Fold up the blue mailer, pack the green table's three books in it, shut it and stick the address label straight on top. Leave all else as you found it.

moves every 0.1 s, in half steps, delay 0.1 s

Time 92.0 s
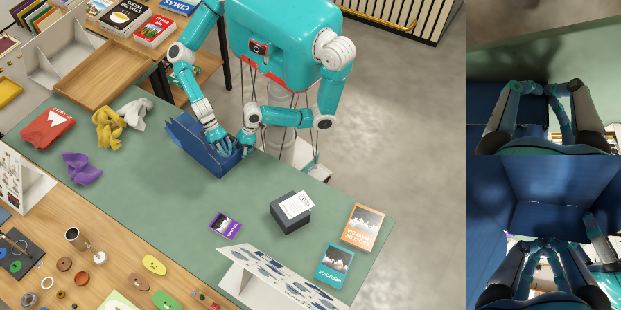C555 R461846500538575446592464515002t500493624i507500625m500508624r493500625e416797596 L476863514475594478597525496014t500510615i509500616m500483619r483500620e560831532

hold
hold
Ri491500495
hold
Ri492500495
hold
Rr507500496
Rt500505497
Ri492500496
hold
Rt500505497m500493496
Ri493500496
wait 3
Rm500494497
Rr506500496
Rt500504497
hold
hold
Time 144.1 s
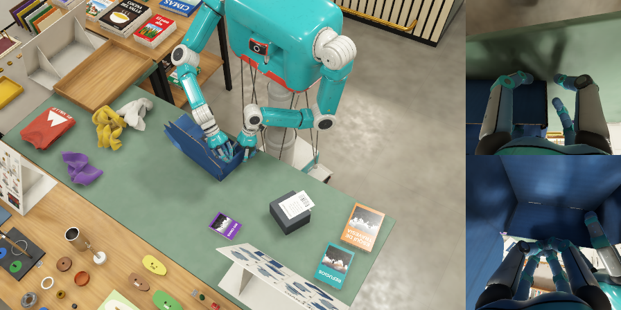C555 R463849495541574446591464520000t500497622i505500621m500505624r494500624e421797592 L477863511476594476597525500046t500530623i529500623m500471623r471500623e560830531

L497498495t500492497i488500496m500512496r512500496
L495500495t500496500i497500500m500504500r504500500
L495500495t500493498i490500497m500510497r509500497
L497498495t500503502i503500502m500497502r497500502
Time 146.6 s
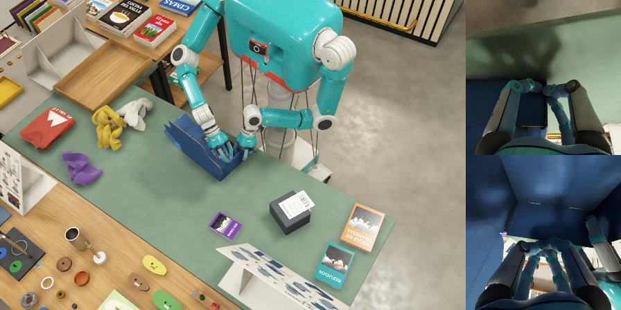C555 R463848495540575447591464519000t500496622i506500621m500505624r494500624e420797592 L477863511476594477597525500008t500508616i512500619m500487620r486500620e559830531

R498506506
R498504506 Lt500496497
R501502504
R501500502i469500474
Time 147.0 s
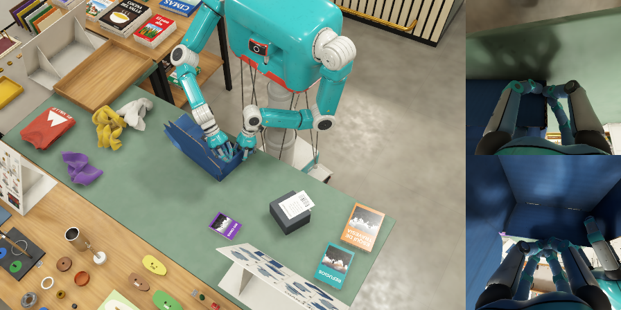C555 R463848495540575448592464519000t500496622i506500622m500505624r494500624e420797592 L477864510476594477597525500005t500507615i510500618m500488619r486500619e559830531

R501498502
hold
R499496502
hold
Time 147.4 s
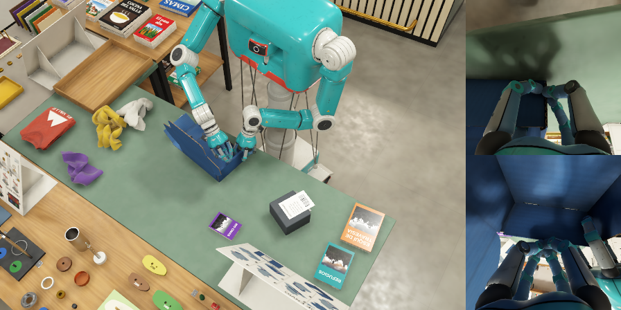C555 R463848495540576448592464519000t500496622i506500622m500505624r494500624e420797592 L476864510476594476597525500005t500506615i510500618m500488619r486500619e559830530

R502496501
Li482500487
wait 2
Rt500518487i474500480m500470476r529500477
Rt500512492i482500489m500479485r521500486
Rt500505497i492500496m500488493r511500494 L503496503
Rt500502499i497500499m500493496r506500497
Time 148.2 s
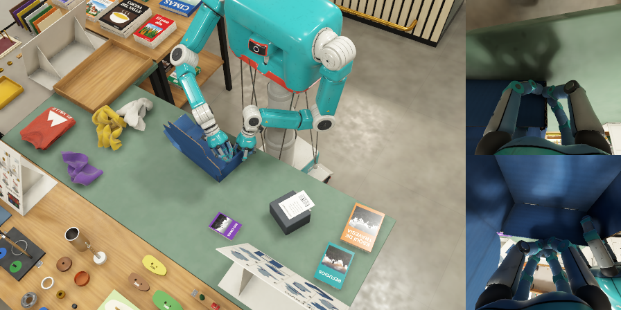C555 R463848495540576449592464519000t500496622i506500622m500505624r494500624e420796592 L476863510476594476597525500004t500506615i509500618m500488619r486500619e559830530

Rt500502498i497500498m500493496 L501498502
Lt500501501i487500492m500516490r517500490
Rr507500496 Lt500504502i490500494m500513492r514500492
Ri496500498
R502502501 Lt500502501
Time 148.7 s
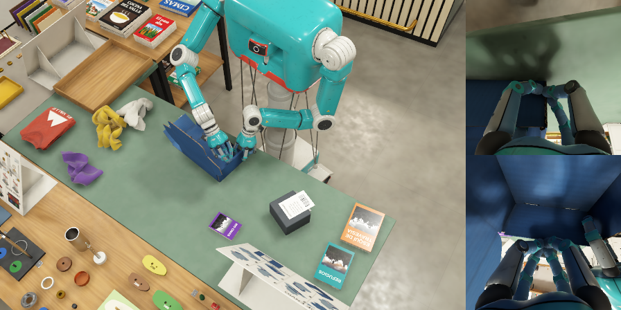C555 R463848495540576449592464519000t500494623i508500623m500506625r492500625e420796592 L477863510476594476597525501006t500507615i509500618m500488619r486500620e559830531

R502506499m500493496
R502512501t500503498 Lt500498499i487500492m500516490r517500490
R499518502i497500499 Lt500496497i484500489m500519487r520500487
R497522503t500509494i488500493m500483489r517500489 Lt500494496i482500487m500522484r523500484
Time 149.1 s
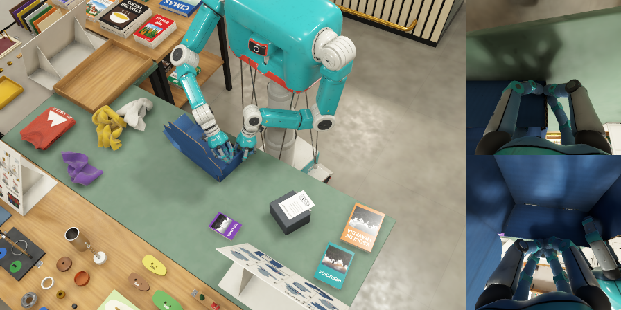C555 R463849495540576448592464519000t500494622i507500622m500506624r492500624e421797592 L477863510476594476597525501007t500509616i509500618m500488619r486500620e559830531

R497524503t500518488i477500483m500471477r528500478
R497528503t500516490i479500486m500473480r526500481 Lt500497498
R496532505t500512494i485500492m500479486r519500488
R494534507t500508497i491500496m500485491r513500493 L499496502
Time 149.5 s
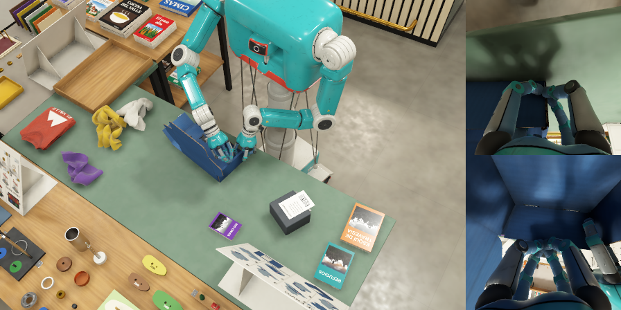C555 R463849495541574447591464519000t500495622i506500621m500507624r494500623e421797592 L477864510476594476597525501004t500506614i509500618m500488619r486500620e559830531

Rt500506498i493500498m500488494r510500495
R496534505
Rm500487493r512500494
Ri492500497m500486493
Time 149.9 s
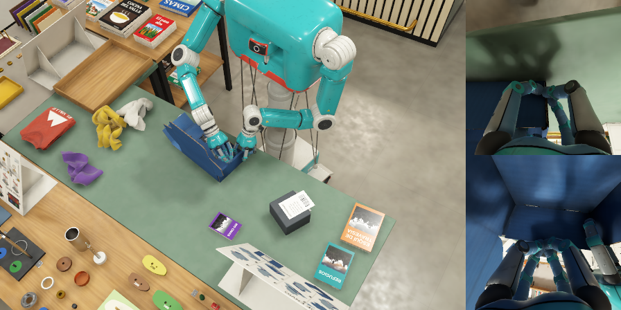C555 R463849495541574446591464519000t500495622i506500621m500508625r493500624e421798592 L477864510476594476597525501004t500506614i509500617m500488619r486500620e559830531

hold
Lt500499500i484500489m500520486r521500486
Lt500502502i489500493m500515491r516500490
Lt500505503i492500496m500512493r513500493
Lt500506503i495500497m500509495r510500494
Li496500498m500507496r508500496
Lt500504502i497500498m500506496r507500496
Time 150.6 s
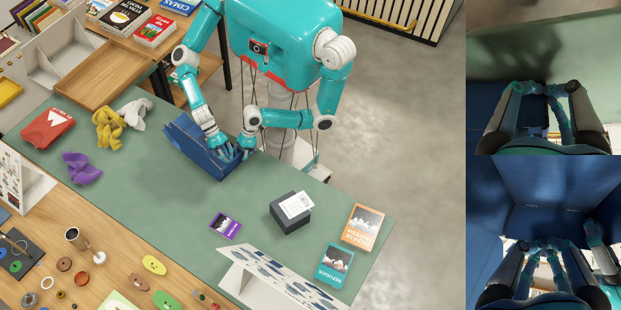C555 R463849495541574446591463519000t500495622i506500622m500508625r493500624e421798592 L477863510476594476597525501009t500510617i509500618m500488619r486500620e559830531

Li498500499m500505497r506500497
Lt500503501i499500499
Lt500502501i499500500m500504498r505500497
Li500500499
Li500500499
R496538507 Li501500500m500504498r505500498
R496540507
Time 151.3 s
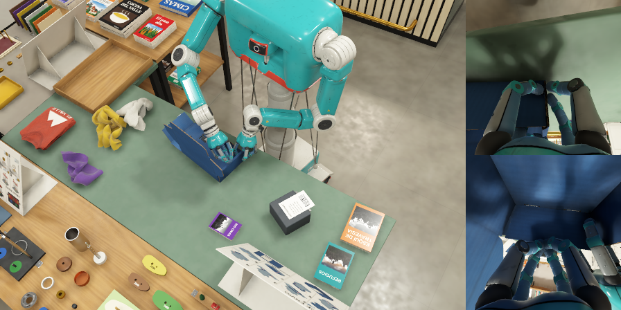C555 R463849495541574446591463520000t500495623i506500622m500508625r493500624e421798592 L477863510476594476597525501015t500515620i509500617m500487620r485500620e559830531

hold
R496540507 Lt500501500
Lr505500497
hold
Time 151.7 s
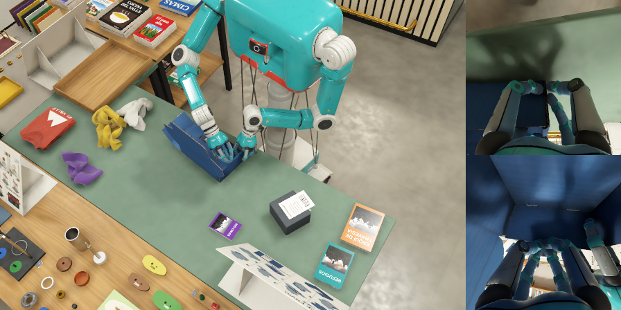C555 R463849495541573446591463520000t500495623i506500622m500508625r493500624e421798592 L477863510476594476597525501015t500515620i510500618m500487620r485500620e559830531

hold
hold
Lm500503498
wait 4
Lt500497499i497500499m500507496r508500496
Lt500490495i487500492m500517489r518500489
Lt500486492i482500487m500522484r523500484
Lm500522484
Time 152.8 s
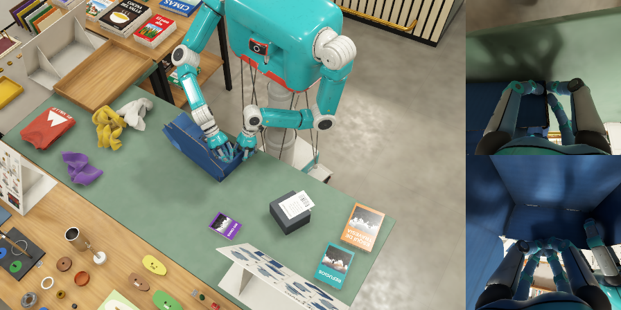C555 R463849495542573446591463520000t500495623i506500622m500508625r493500624e421798592 L477863510476594476597525501012t500513618i509500617m500488619r486500620e559830531

Lt500495497r523500484
hold
hold
R496532507
R496524507
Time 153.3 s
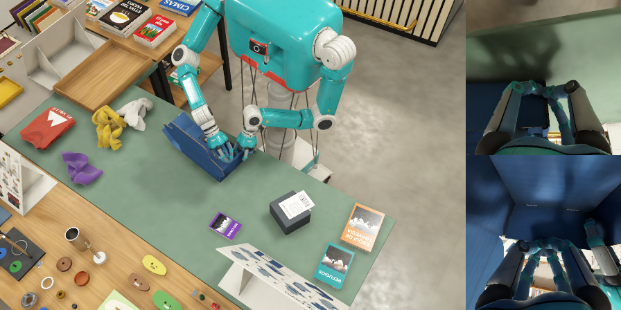C555 R463849495542573446591463520000t500495623i506500622m500508625r493500624e421798592 L477863510476594476597525501005t500506615i508500617m500488619r486500620e559830531

R498516506t500507497
R499508504e497492495 Lt500499500i485500490m500519487r520500487
R501494502 Lt500504502i491500494m500513492r514500491
R502480501
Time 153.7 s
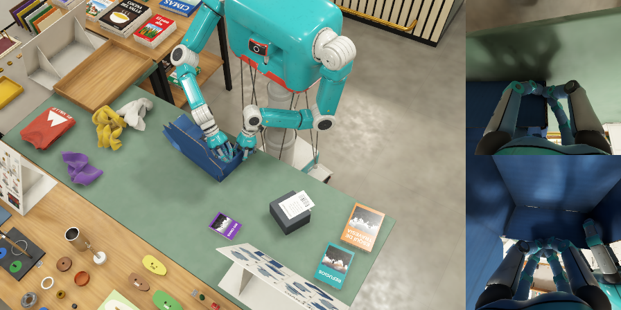C555 R462849495541575448591464519000t500494623i506500622m500508625r493500624e420797592 L477863510476594476597525501005t500506615i508500617m500488619r486500620e559831531

R504480499i491500495
Rt500508495i489500494m500486491r514500492 Lt500499500i489500494m500515491r516500491
Rt500509495i488500494m500484491r515500492 Lt500496498i486500491m500518488r518500488
Rt500510494i487500493m500483490r516500490 Lt500494497i484500489m500521486r521500486
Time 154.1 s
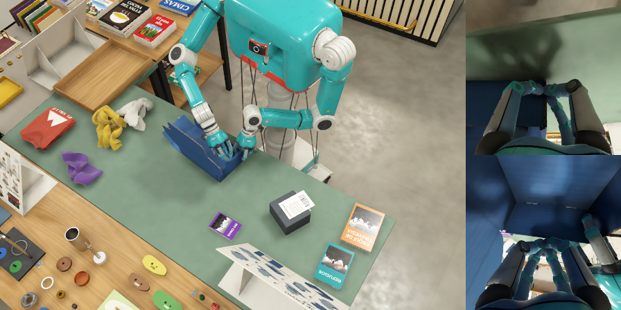C555 R463847495540576448592464519000t500494623i507500623m500506625r493500624e419795592 L477863510476594476597525500008t500509616i508500617m500488619r486500620e559830531

Rt500511494i485500492m500482489r518500489 Lt500495496i482500487m500522484r522500484
Rt500512493i484500490m500481487r519500488 Lt500498499i485500490m500519487r520500487
Rt500506497i493500497m500490494r510500495 Lt500503502i491500495m500514492r514500492
R503500497t500504498i495500498m500492496r508500496 Li491500494
R506502493
R507504496i495500497 Lt500501500
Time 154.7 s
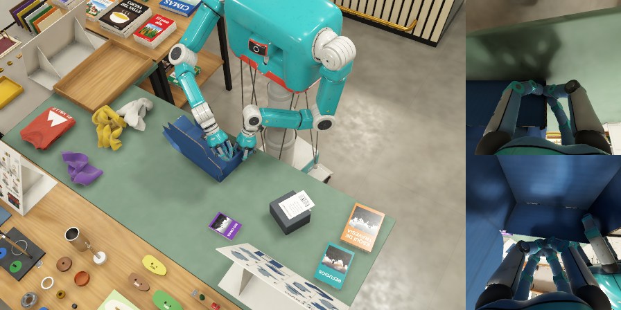C555 R463847495540576449592464519000t500494624i507500623m500507625r493500625e419795591 L477863510476594476597525501007t500508616i508500617m500488619r486500620e559830531

R504508501t500504497m500491495r508500496 Lt500498498i488500492m500517489r517500489
R501510502 Lt500496497i485500490m500519487r520500487
R499512504 Lt500494496i482500487m500522484r522500484
R497518503t500512492i484500490m500479486r520500487
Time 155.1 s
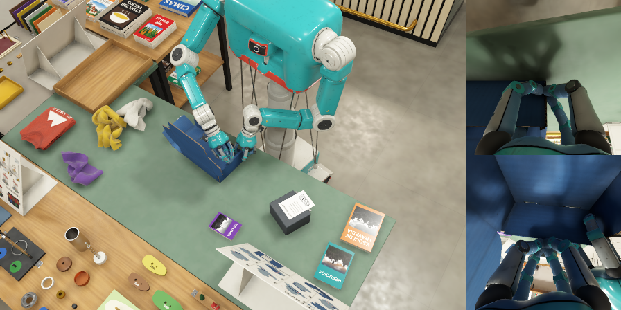C555 R464848494540576448592464519000t500494623i507500623m500507625r493500625e420796591 L477863510476594476597525501007t500508615i508500617m500488619r486500620e559830531

R497522503t500519487i475500482m500470477r529500478 Lt500499499i485500490m500519487r520500487
R496526505t500519487i475500481m500470476r530500476 Lt500503502i489500494m500515491r516500491
R496530507t500519487i474500481m500469475r530500476 Lt500501500i487500491m500518488r519500488
R495536509t500520487i473500480m500469474r531500475 Lt500497499i484500489m500521486r521500486
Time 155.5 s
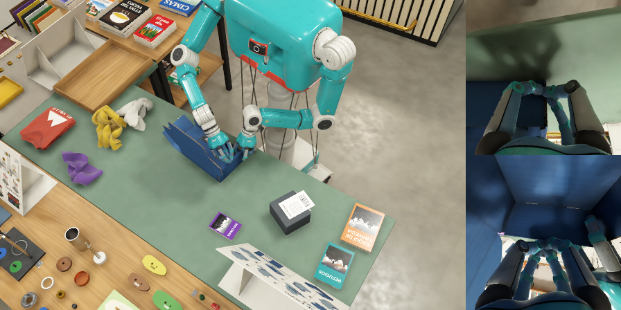C555 R463849494540575447591464519000t500496622i506500621m500505624r494500624e421796591 L477863510476594476597525501006t500507615i508500617m500488619r486500620e559830531

R495540509t500520486i472500479m500468473r532500474 Lt500495497i483500487m500522484r523500484
R495540509t500521485i471500477m500467471r533500472
Ri470500476m500466470r534500470 Lt500497498
Rt500522484i469500475m500465469
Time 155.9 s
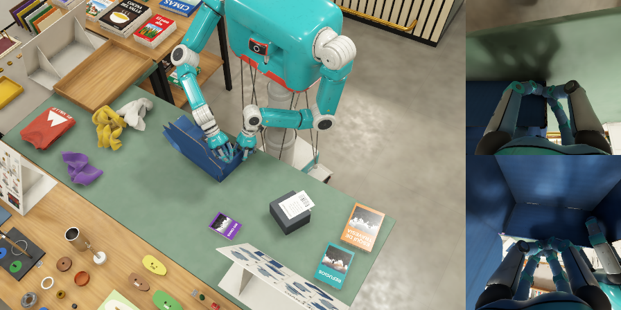C555 R463849494541574446591464520000t500496622i505500621m500505624r494500624e421797591 L477863510476594476597525501004t500506614i508500617m500488620r486500620e559830531

Rr534500469
hold
hold
hold
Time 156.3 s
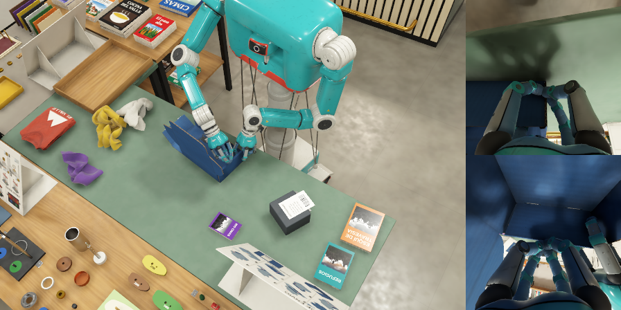C555 R463849494541574446591464520000t500497622i505500621m500505624r494500624e421797591 L477863510476594476597525501004t500506614i508500617m500488620r486500620e559830531

Lt500502501i488500492m500516489r517500489
Lt500505503i493500496m500512493r513500493
Lt500507504i496500498m500509495r509500495
Lt500507504i498500499m500506496r507500496
Lt500506503i500500499m500505497r505500497
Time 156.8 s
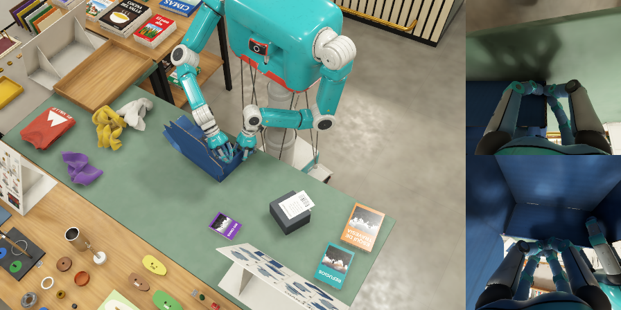C555 R463849494541574446591464520000t500497622i506500621m500505624r494500624e421797592 L477863510476594476597525501009t500509617i508500617m500487620r486500620e559830531

Li501500501m500504498r504500498
Lt500503501i502500501m500503498r503500498
Li503500502r502500499
Lm500502499
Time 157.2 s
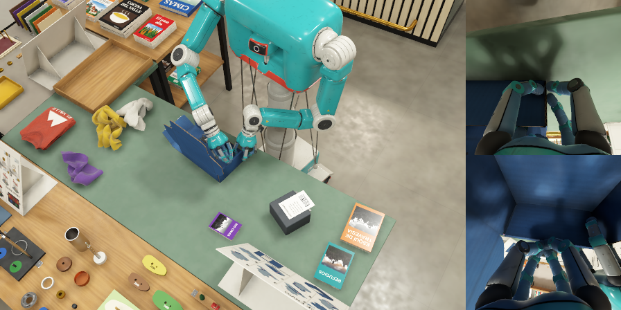C555 R463849494541574446591464520000t500497621i506500621m500505624r494500624e421797592 L477863510476594476597525501015t500515620i509500618m500487620r486500620e559830531

Lt500501501r502500499
Lm500502499
Lt500501500i501500500r502500499
Lt500498500i498500500m500505499r505500499
hold
Lm500505498
hold
hold
Lm500504498
hold
hold
hold
hold
hold
hold
hold
hold
hold
Lr504500498
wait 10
Lt500501501i502500501m500502499r502500499
Lt500509502i511500503m500493501r493500501
Lt500517502i522500504m500482502r483500502
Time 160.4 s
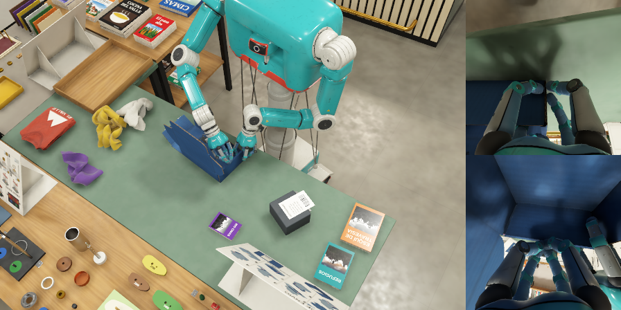C555 R463849494541574446591464520000t500497621i506500621m500505624r494500624e421797591 L477863510476594476597525501015t500515621i509500619m500487621r486500621e559830531

Lt500520502i525500503m500478502r479500502
hold
Lt500507500
hold
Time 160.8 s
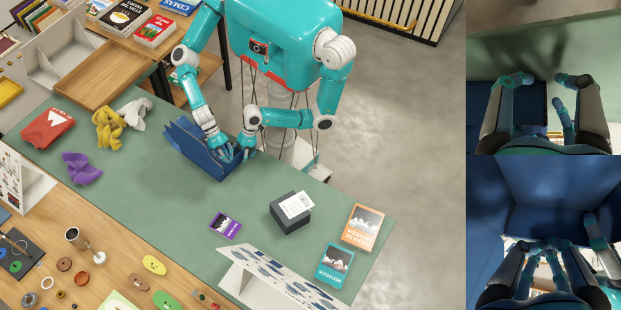C555 R463849494541574446591464520000t500497621i506500621m500505624r494500624e421797591 L477863511476594476597525500053t500534623i532500623m500468623r468500623e559830531

hold
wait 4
L497500495
hold
hold
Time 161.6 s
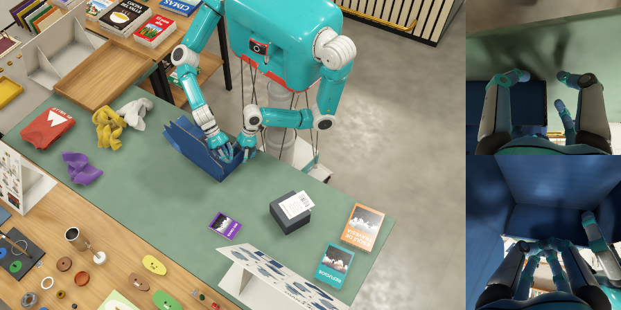C555 R463849494541574446591464520000t500497621i506500621m500505624r494500624e421797591 L477863510476594476597525500059t500536623i536500623m500464623r464500623e559830531

L499500498
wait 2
R496522507507500504500
R496502505509500505500
R490478506513502512500
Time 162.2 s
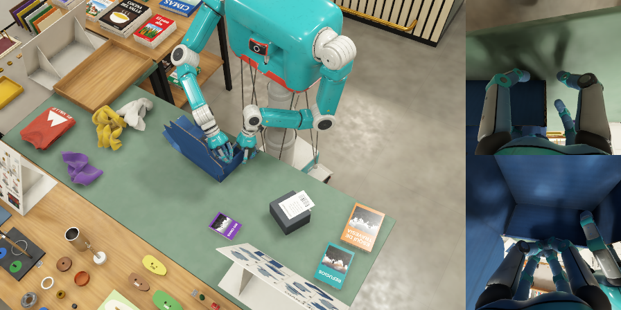C555 R463849495540575447591465520000t500497622i506500621m500505624r494500624e421797591 L477863510476594476597525500059t500536623i536500623m500464623r464500623e559830530

R479454507517502519500t500522483
R486456504515502514500
R496480501507502506500
hold
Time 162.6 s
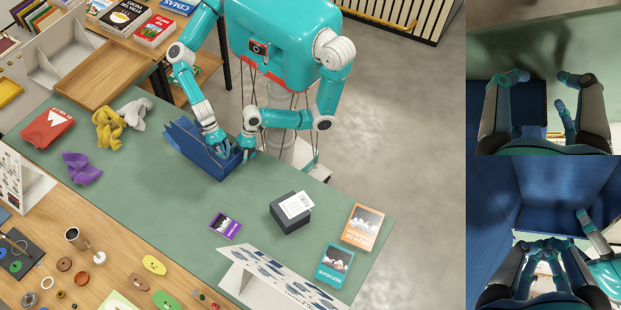C555 R460843496532583455595472515000t500496622i506500622m500505624r494500624e418790588 L476863510476594476597525500059t500536623i536500623m500464623r464500623e559830530

hold
hold
R483494539506500508500i469500474 L500460500503500497500
R463488575513502514500t500517488i476500482m500472478r527500479 L498422499508500494500t500497500i497500500m500503500r503500500
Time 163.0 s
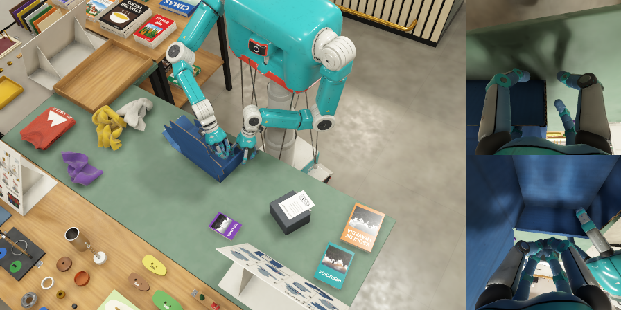C555 R460842496531584456595473514000t500496622i506500622m500505624r494500624e418789587 L477863510476594476597525501059t500536623i536500623m500464623r464500623e559830530

R452486590515504514500t500511493i485500490m500481487r519500487 L491412502512504493500t500496499i493500499m500507499r507500499
R454488589517502515500t500504497i495500497m500491494r509500495 L487424501515510490500t500497500i497500500m500503500r503500500
R457490588516502517500t500502498i498500499m500494496r506500497 L484450498511520491500i498500500m500502500r502500500
R455488587516502517500t500502498 L480474497506532493500t500492498i490500497m500510497r510500497
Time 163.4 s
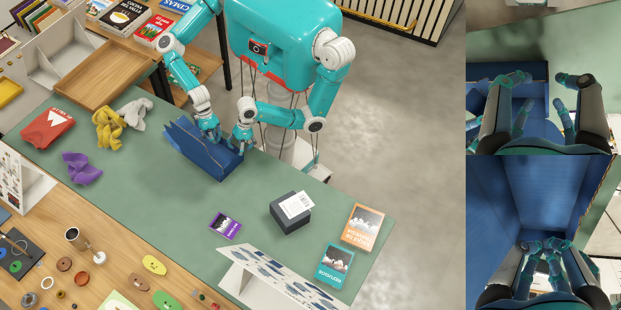C555 R449840516519592465598483510000t500494623i507500622m500506624r493500624e407786598 L474846510481597486598519497052t500533623i532500623m500468623r468500623e549829527

R456492590515502514500r506500496 L478488496500536494500t500498500i498500500m500503500r503500500
R461494589511502511500 L478494496497538495500t500496501i497500501m500504501r504500501
R464500592507502510500 L478498496497538497500t500498502i499500502m500502502r501500502
R468504593504502507500 L480500497497538497500t500497501i497500501m500503501r503500501
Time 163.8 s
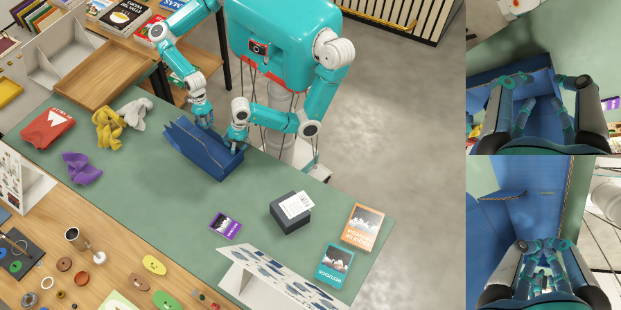C555 R439839535508596473600493507000t500494623i508500623m500506624r492500624e398781610 L470844509482598491594514470044t500529623i528500623m500472623r472500623e543826520

R472508594503500505500 L480500498497538497500t500495500i495500500m500505500r505500500
R472514594 L478498498497538497500t500496498i495500498m500506498r505500498
R475528589499500502500 L478500496497538497500t500488495i484500494m500517493r516500493
R481544576 L480500497497538497500t500495500i496500500m500505500r505500500
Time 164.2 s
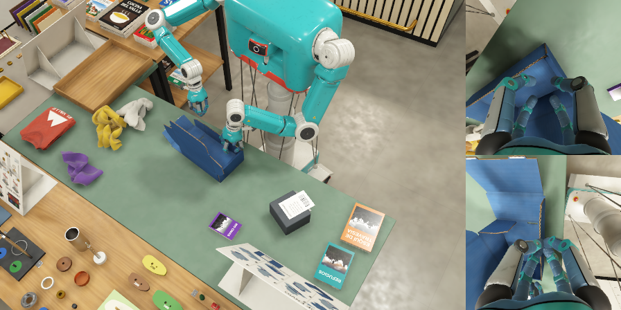C555 R432842556505597474600497507000t500494623i508500623m500506624r492500624e393779629 L465844508483598494582511444033t500524623i523500622m500478623r477500622e540823513

R490566545 L480498497497538497500t500498502r501500502
R497580520 L478498496497538497500t500501502i501500503m500498503r498500503
R501554504 L478500496497536497500t500497501i498500501m500501501r502500501
R502518501i497500498 L478500496497536497500t500495500m500504500r504500500
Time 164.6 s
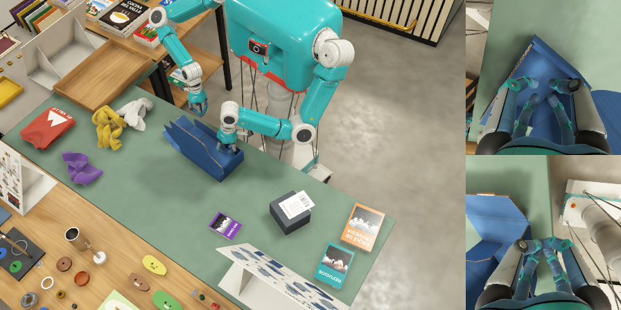C555 R430857564504597474600497506000t500494623i508500623m500506624r492500624e395783640 L460845507484599496563507422024t500520623i519500623m500482623r481500623e536819507

R500500500499500502500 L480498497497538497500i495500500m500504500r504500500e482484484
L480498497497538497500t500495500i496500500m500504500r504500500
Rr506500497 L478498496499538498500t500495500i496500500m500505500r505500500
Rt500502498 L478500496497538497500t500495500i495500500m500505500r505500500
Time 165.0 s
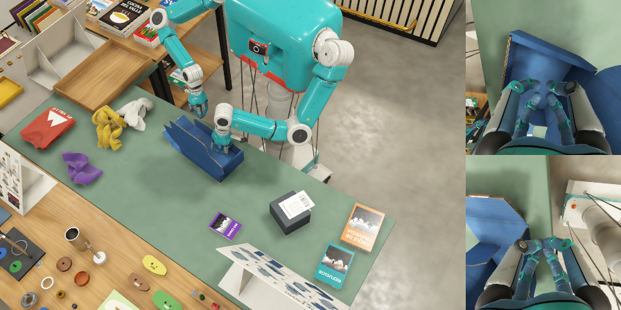C555 R430858564504596474600498506000t500494622i508500623m500506624r492500624e396785640 L455845506485599498538503408014t500514623i515500623m500486623r486500623e532815503

L478504496497538497500t500495500i495500500m500505500r505500500
L480512497497536497500t500495500i495500500m500505500r505500500
L486540498497530497500t500495500i495500500m500505500r505500500
Rt500503499 L490568499498520499500t500495500i495500500m500505500r505500500
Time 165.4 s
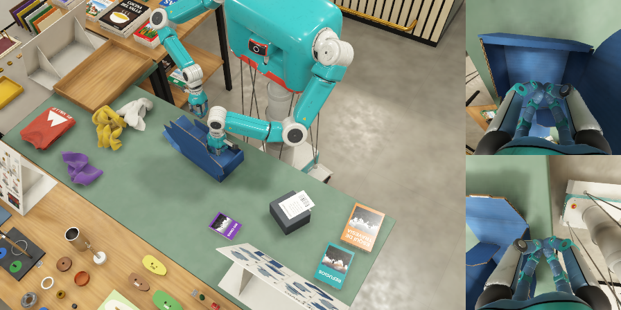C555 R430858564504596474600498506000t500493622i508500622m500506624r492500624e396785640 L450848505488599499511500401003t500508623i510500623m500491623r491500623e528811499

L496582501500510500500t500495500i494500500m500505500r506500500
Rm500494497 L500582500t500497498i494500498m500505498r505500498
L502568501t500494497i492500496m500509496r509500496
L502548501t500493496i491500495r509500495
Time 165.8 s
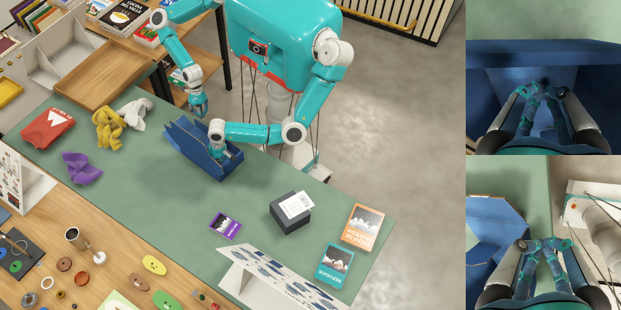C555 R430858564504596474600498506000t500493622i508500622m500506624r492500624e396785640 L449866505488599500504500400000t500507624i508500625m500493625r492500625e528812501

Rm500494496 L504530501t500489495i487500493m500514493r515500492
R498500499 Lt500481488i475500483m500526482r527500481
Lt500473480i466500470m500535469r536500468
Lr535500469
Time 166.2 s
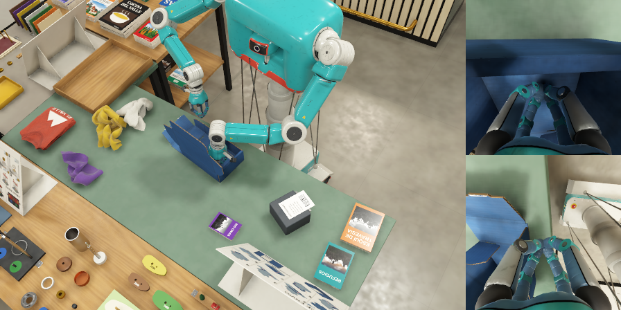C555 R430858564504596474600498506000t500493622i508500622m500506624r492500624e396785640 L449867505487599499504500400000t500505624i506500623m500495624r494500624e528812502

Li467500471m500534470
L506530500501500498500t500475481
R497498497
R495498496
hold
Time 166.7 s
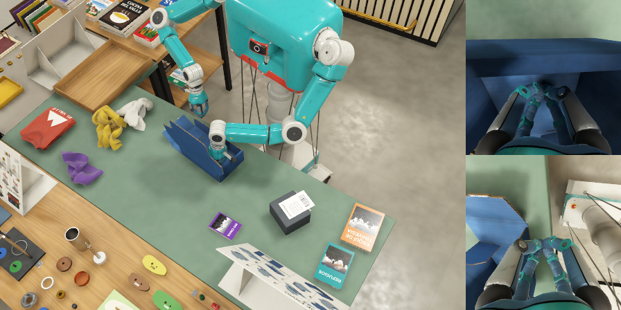C555 R430858564504596474600498506000t500493622i508500622m500507623r492500624e396785640 L449867505487599499504499400000t500504623i506500623m500495623r494500624e528812502

R497500497
hold
hold
R469498483503500497500 L504528501
R443498465506500493500 L502526501
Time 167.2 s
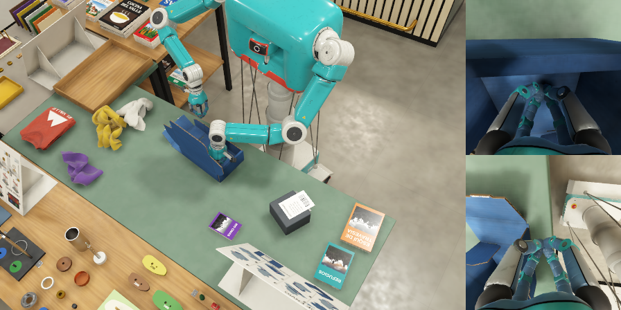C555 R429858564504596474600498507000t500494622i508500622m500507623r492500624e396785639 L449867505487599499504499400000t500504623i506500623m500495623r494500624e528812502

R442494446508500492500r505500497
R460492435511500489500
R479490426514500487500r505500497
R497492422513500489500
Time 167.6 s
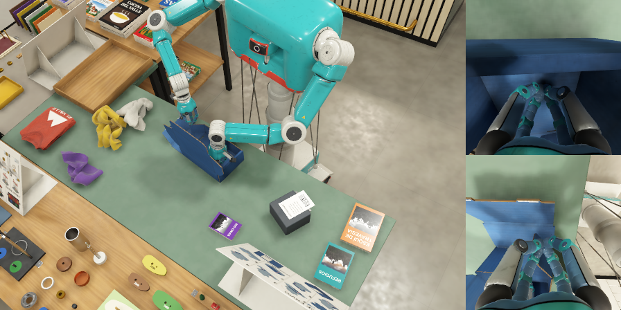C555 R419857552511598481599490506000t500494622i508500622m500506623r492500624e394781630 L449867505487599499504499400000t500504623i506500623m500495623r494500624e527812502

R515494425508500494500
R529498433m500494497
R546500448
R559500460
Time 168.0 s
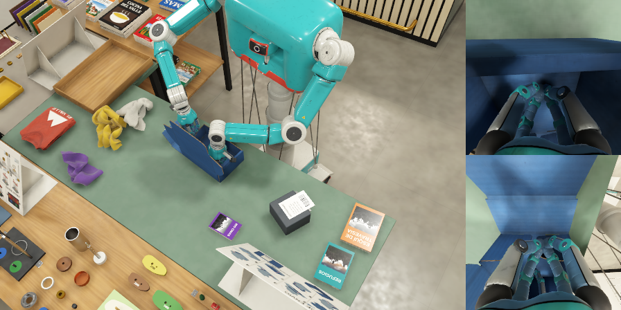C555 R424856537515598486599486506000t500494622i508500622m500506623r492500624e398783614 L449867505487599499504499400000t500504623i506500623m500495623r494500624e527812502

R562500478
R554500492
R532500498e505500491
hold
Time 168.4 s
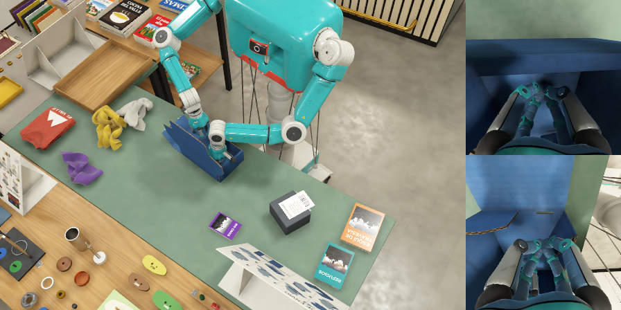C555 R437856533515598486599486506000t500494622i508500622m500506623r492500624e402785606 L449867505487599499504499400000t500504623i506500623m500495623r494500624e527812502

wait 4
R498500499
hold
hold
R492460500497500495500t500502499i497500499m500496498r504500498
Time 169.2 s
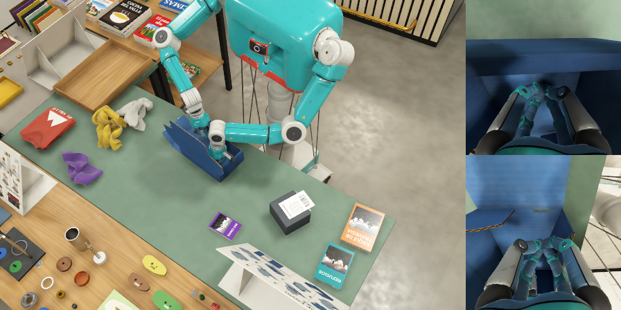C555 R437856533515598486599486506000t500494622i508500622m500506623r492500624e402785606 L449867505487599499504499400000t500504623i506500623m500495623r494500624e527812502

R481426503494500492500t500498500i501500500m500501499r499500499
R456438517492500492500t500490500i509500501m500510500r491500500
R432472535491500487500t500492500i507500501m500509500r492500500
R417492545489500487500t500486500i513500501m500515500r486500500
